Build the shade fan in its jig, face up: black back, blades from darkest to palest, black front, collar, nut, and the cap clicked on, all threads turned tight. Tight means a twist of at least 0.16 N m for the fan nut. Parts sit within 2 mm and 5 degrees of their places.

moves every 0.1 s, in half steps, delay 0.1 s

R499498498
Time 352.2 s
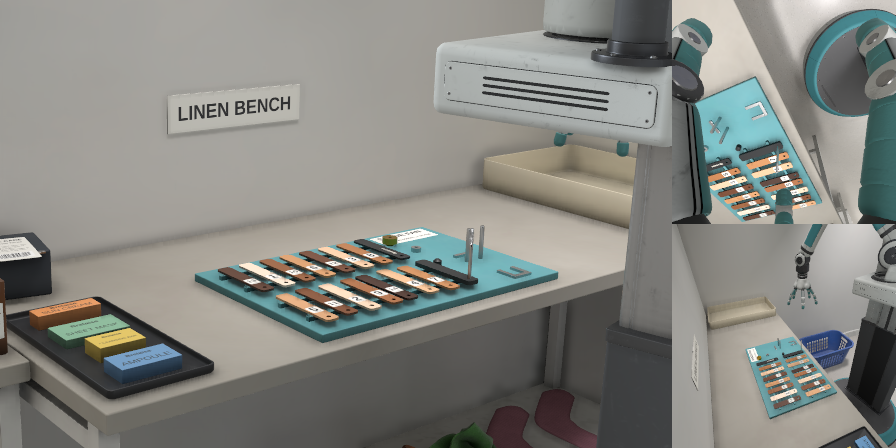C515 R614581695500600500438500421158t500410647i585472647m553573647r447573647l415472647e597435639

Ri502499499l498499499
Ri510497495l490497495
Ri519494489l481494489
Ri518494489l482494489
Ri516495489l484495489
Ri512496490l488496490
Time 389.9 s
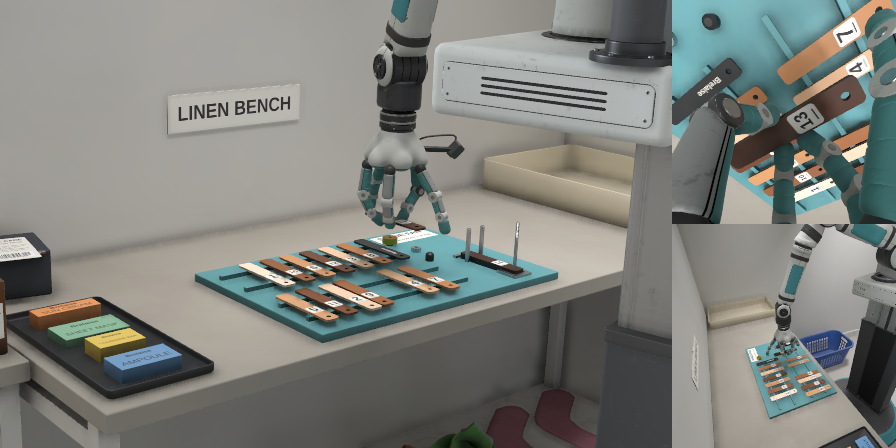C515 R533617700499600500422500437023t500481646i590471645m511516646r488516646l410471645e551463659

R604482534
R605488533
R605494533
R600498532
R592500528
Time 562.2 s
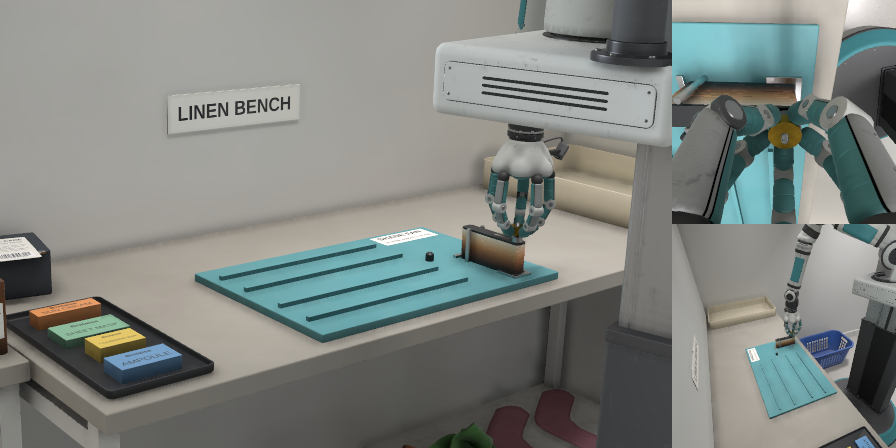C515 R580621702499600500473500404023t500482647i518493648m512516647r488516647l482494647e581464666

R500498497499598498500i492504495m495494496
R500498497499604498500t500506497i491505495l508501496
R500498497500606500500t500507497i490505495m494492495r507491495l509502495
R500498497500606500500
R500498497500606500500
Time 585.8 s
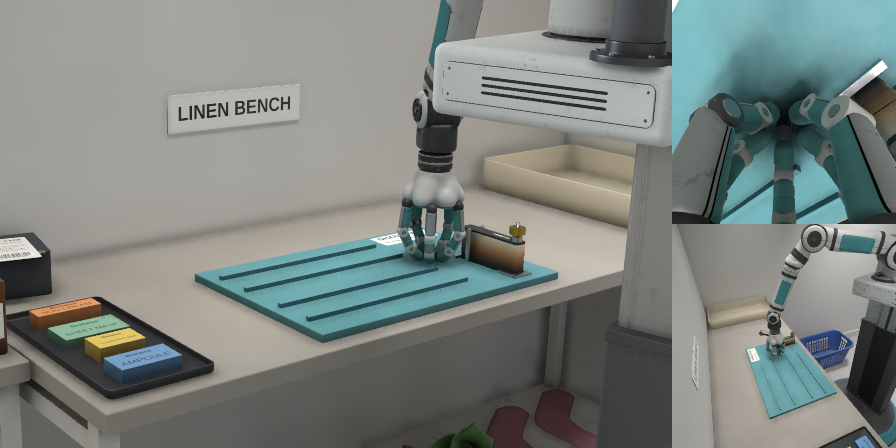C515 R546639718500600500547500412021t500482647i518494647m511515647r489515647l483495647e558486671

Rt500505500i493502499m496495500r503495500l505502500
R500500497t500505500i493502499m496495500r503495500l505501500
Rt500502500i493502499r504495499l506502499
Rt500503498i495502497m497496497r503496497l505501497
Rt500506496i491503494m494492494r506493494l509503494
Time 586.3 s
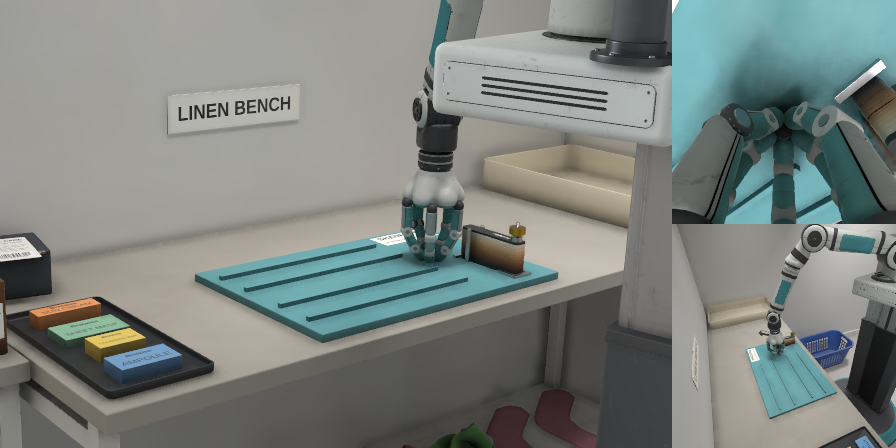C515 R546639718500600500547500412012t500486648i513496648m508511649r492511648l487496648e558486671

Rt500510494i487504491m491489491r508489491l513504491
R502496499
R508474494
R518448491l512504493
R543430480
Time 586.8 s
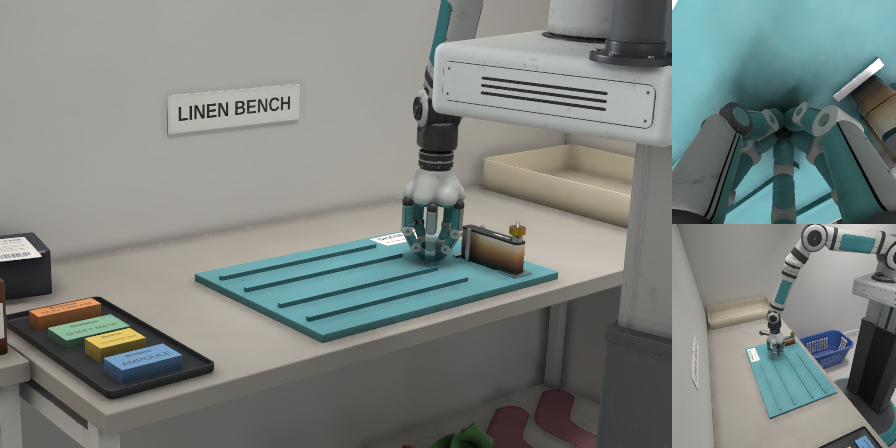C515 R547635717500600500547500412010t500487646i512496647m508510647r492510647l487496646e560481670

R567426469
R581430461
R587438459
R589444458
R587448459
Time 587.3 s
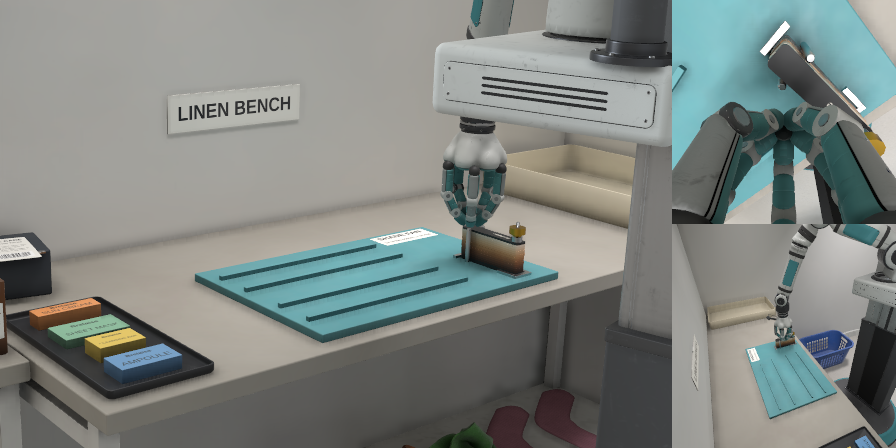C515 R566617709499600500547501412010t500487646i512496647m508510647r492510647l487496647e573461664

R570458467
R549470475
R525484486
R508494494
hold
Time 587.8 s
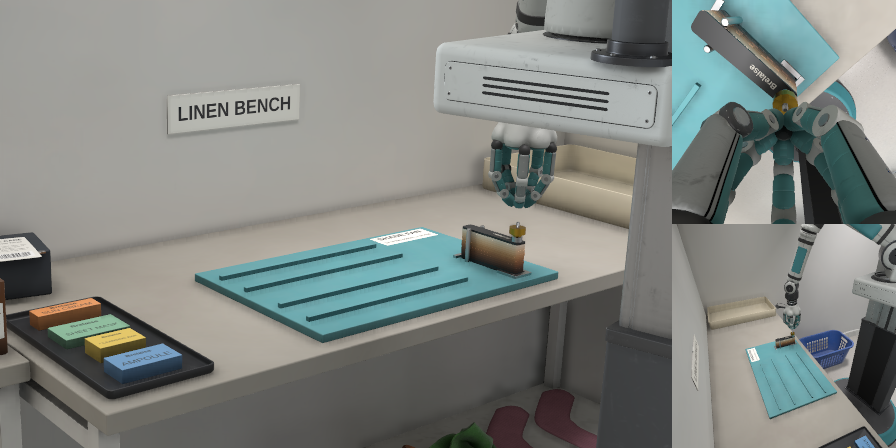C515 R580609702500600500547500412010t500487646i512496647m508510647r492510647l487496647e581454660

hold
R500514500
R502528499
R500530497
R500522500
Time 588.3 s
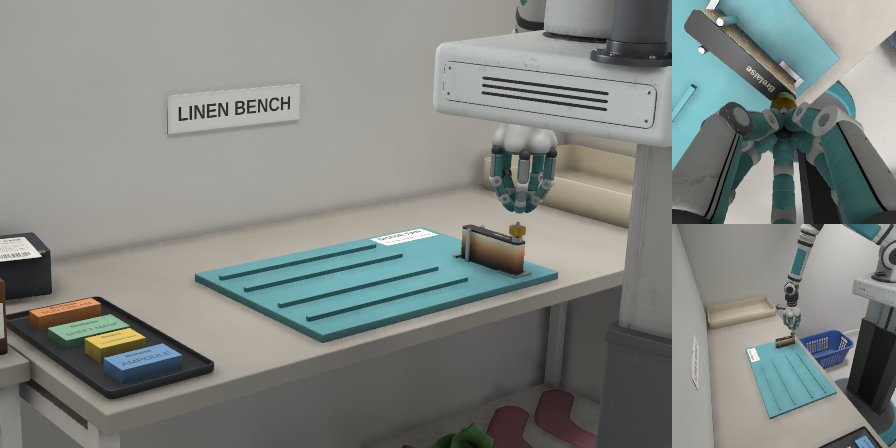C515 R580612702500600500547500412010t500487646i512496647m508510647r492510647l487496647e581456662

R500516497
R500512497
hold
hold
hold
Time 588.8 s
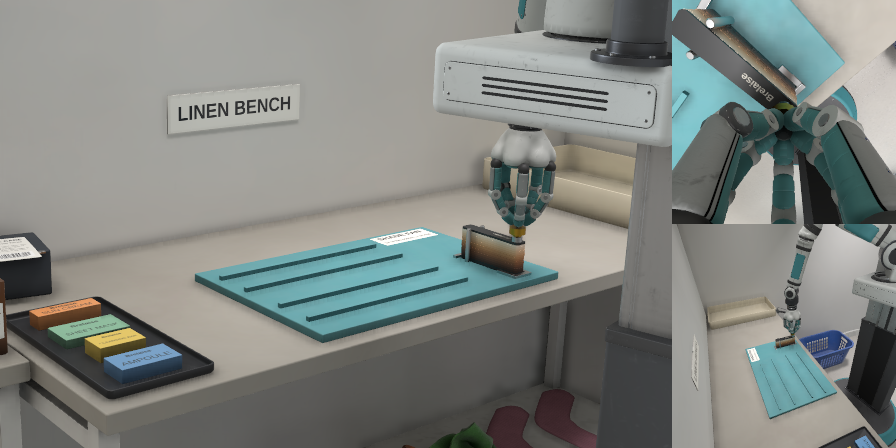C515 R580617702500600500547500412010t500487646i512496647m508510647r492510647l487496647e580460664

R500502497
R500506497
hold
hold
hold
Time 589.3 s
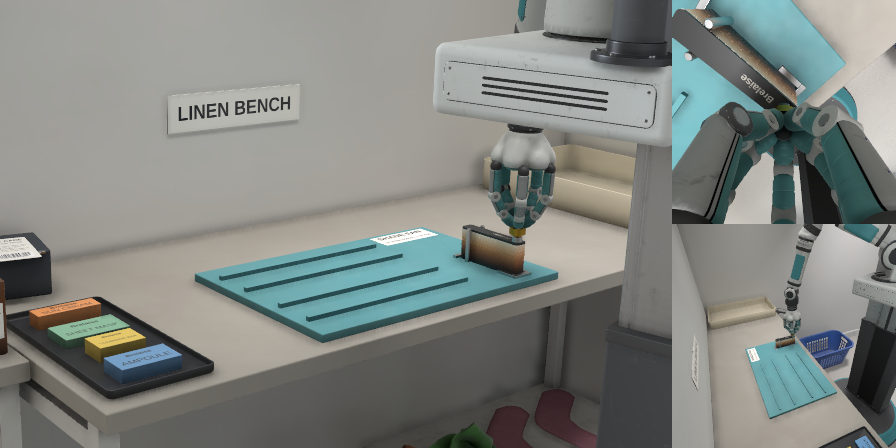C515 R580618702500600500547500412010t500487646i512496647m508510647r492510647l487496647e580461664

Rt500507496i491503494m494492494r505492495l509503495
Rt500502499i497501498m498497498r502497498l503501498
Rt500499500i501500500m500501500r500501500l499500500
hold
Rt500499500m500501500r500501500l499500500
Rt500499500i501500500m501501500r499501500
Rt500497500i503499500m502502500r498502500l497499500
Rt500496499i504498499m503503499r497503499l496498499
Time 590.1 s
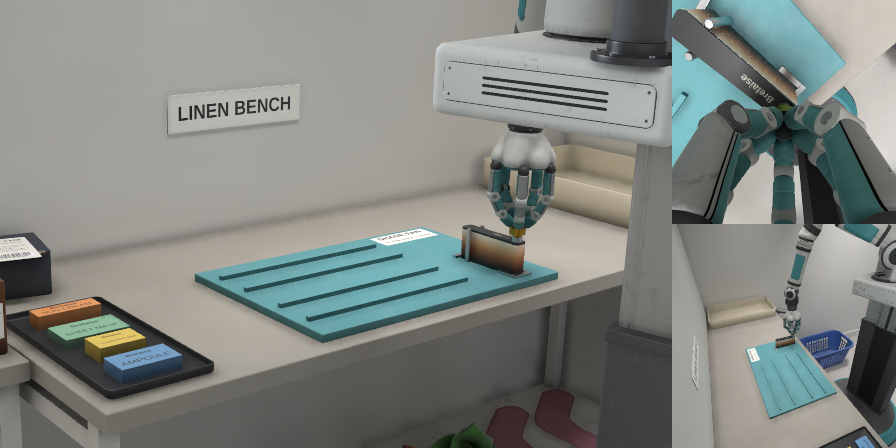C515 R580618702500600500547500412015t500484647i514495647m509512647r491512647l485495647e580461664

Rt500497500i503499500m502503500r498502500l497499500
Rm501502500r499502500
R502496499i501500500
R502482499
R500470497
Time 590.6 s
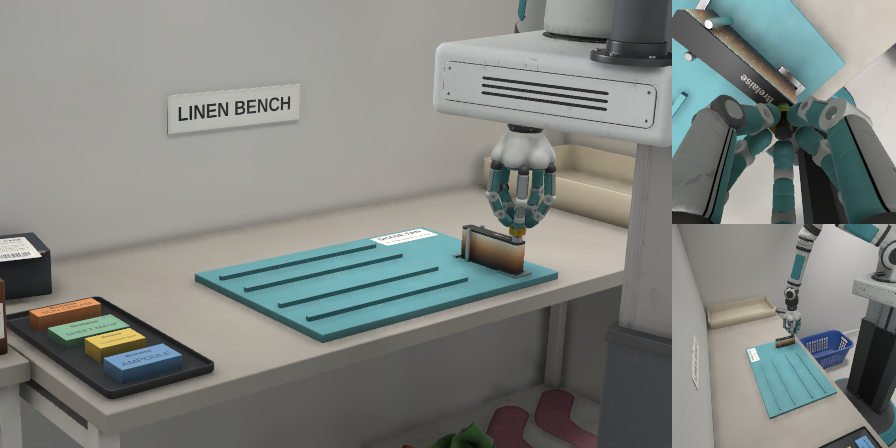C515 R580617702500600500547500412021t500481647i517494647m511515647r489515647l482494647e581460664

R500476497
hold
hold
hold
Rt500504500i497501500m497497500r502497500l504501500
Rt500505500i496502500m497495500r503496500l505502500
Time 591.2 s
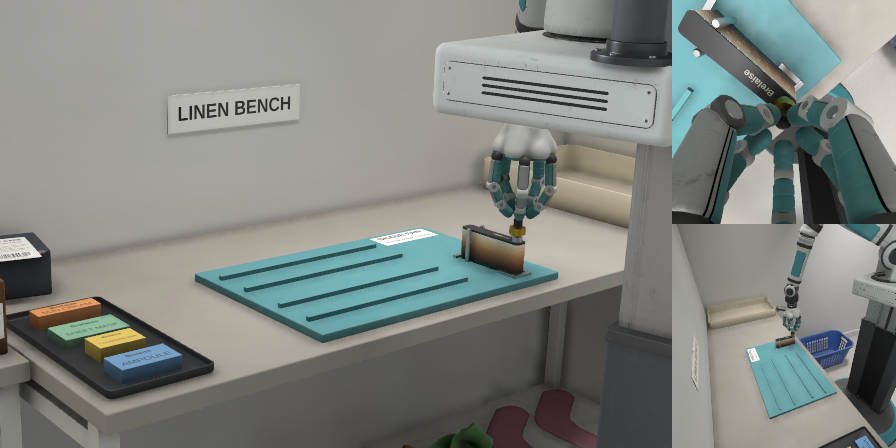C515 R580614702500600500547500412021t500481647i517494646m511515647r489515647l482494647e581458662

Rt500505500i495502500m496495500r503496500l505502500
Rt500505500i495502500m497495500r504495500l506502500
Rt500504500i495501500
Rt500506497i492502496m494492495r506492495l509503495
Rt500502499i498500499m499498499r502498499l502501499
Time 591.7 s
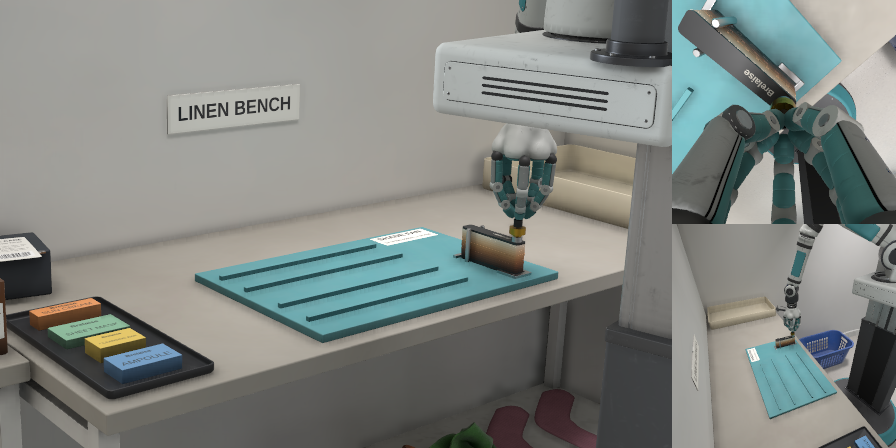C515 R580614702500600500547500412005t500489646i511496647m506508647r493509647l490497647e581458662

Ri498501499m499499499
R499504498t500501500i499501500l501500500
R499512498i498501500
R500516497
R500516497
R500516497
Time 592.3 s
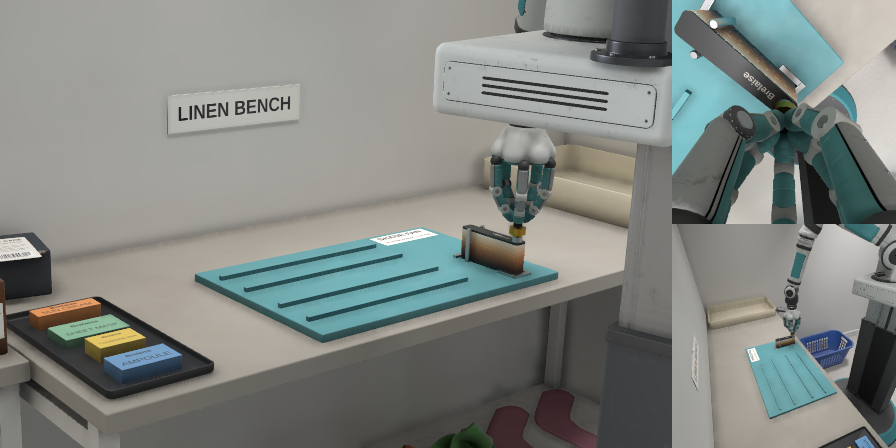C515 R580616702500600500547500412007t500489647i512496647m507509647r493510647l489496647e580459664

R500520497r501498499
R500522497i497501499l503501499
Rt500502499r502497499
Rt500503499i496501498m498498499
hold
Rl504501498
R500510497t500499499i500500498m501501499r500500499l500500498
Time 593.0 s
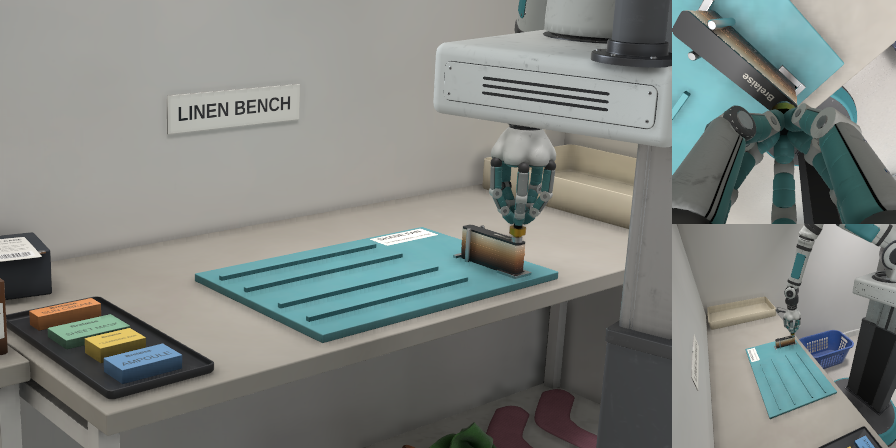C515 R580617702500600500547500412007t500489647i511496647m507509647r493510647l489496647e580460664

R500492497t500494499i504499498m503505499r497504499l496499498
R505466496t500489498i509497497m506509499r494508498l491497498
R514434492t500487499i511496499m508511500r492511499l488496499
R526420485t500488500i513496501m508511501r492511501l487496501
R539426478t500489501i512496502m507510501r492510502l488496502
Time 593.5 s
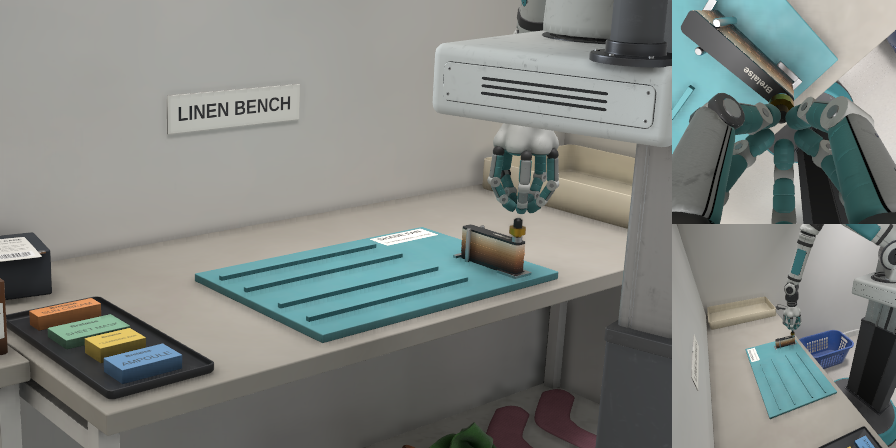C515 R582607702500600500547500412028t500477645i520493645m513518646r488517645l480494645e582450657

R540442480t500489501i512496502m507509501r493510501l488496502
R532458486t500490501i511496501m507509501r493509501l489496501
R520474490m505506500
Rr497504500
hold
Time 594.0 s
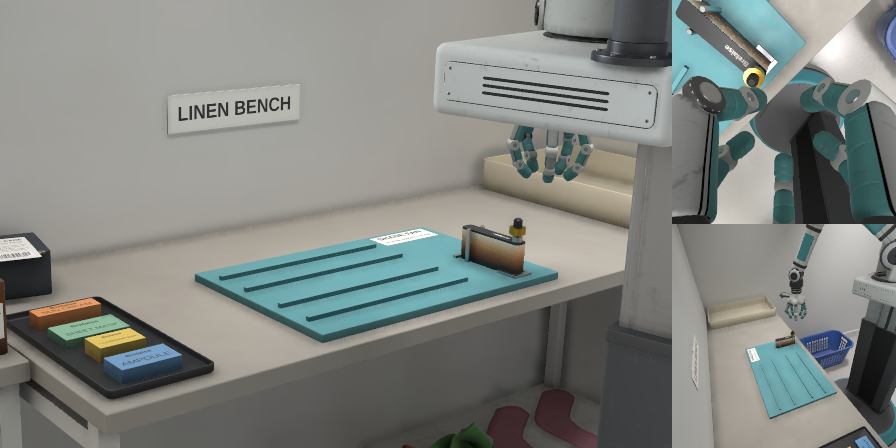C515 R590595698500600500547500412058t500463647i535488647m522530647r478530647l465488647e586443650

Ri501500500l499500500
hold
hold
hold
hold
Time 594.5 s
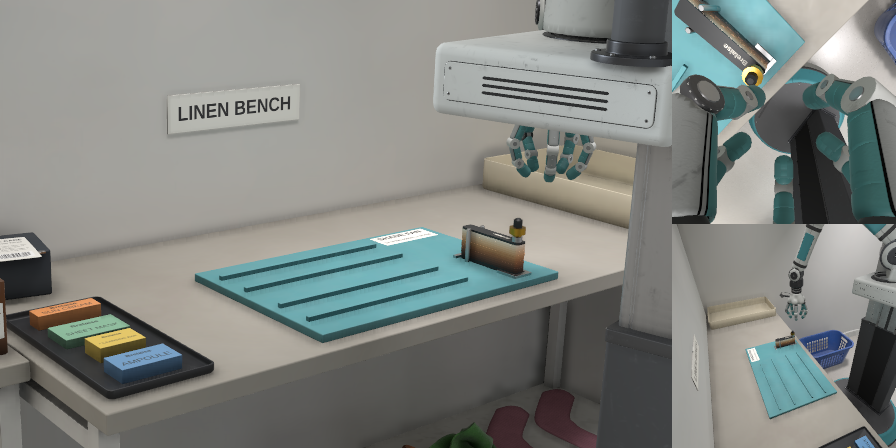C515 R590595698500600500547500412060t500462647i536488647m522530646r477531647l464488647e586443650

hold
hold
hold
hold
hold
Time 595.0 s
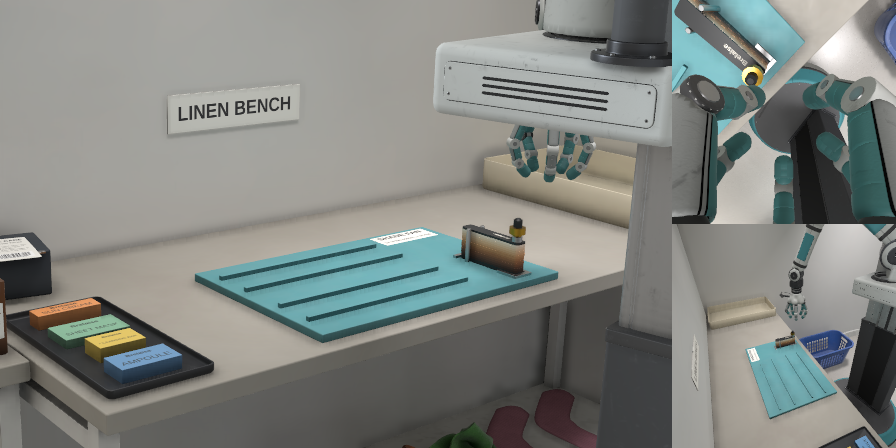C515 R590595698500600500547500412060t500462647i536488647m522530646r477531647l464488647e586443650

done
